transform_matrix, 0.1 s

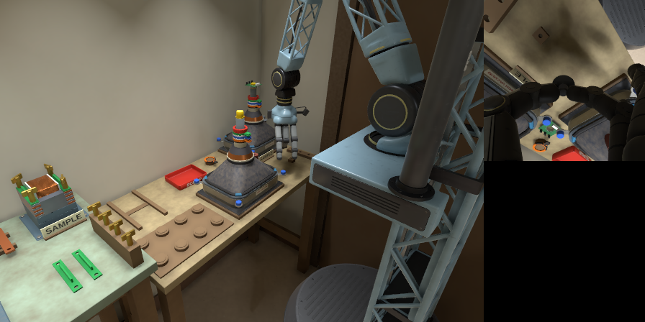R 512 -68 98, 0 0 -100, -78 62 0, 8, tips 0 -18 157, 30 97 175, 0 13 159, -30 99 175. Camera -208 834 646, 64 -60 -48, -69 -73 -1
matrix: -0.620 -0.785 -0.001 0.512 -0.785 0.620 -0.003 -0.068 0.003 -0.001 -1.000 0.098; gripper: 0.008; thumb: 0.000 -0.018 0.157; index: 0.030 0.097 0.175; middle: 0.000 0.013 0.159; ring: -0.030 0.099 0.175

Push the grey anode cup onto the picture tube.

matrix: -0.439 -0.898 -0.008 0.511 -0.898 0.439 0.003 -0.022 0.001 0.008 -1.000 0.125; gripper: 0.000; thumb: 0.000 -0.013 0.154; index: 0.030 0.095 0.176; middle: 0.000 0.003 0.154; ring: -0.030 0.096 0.176
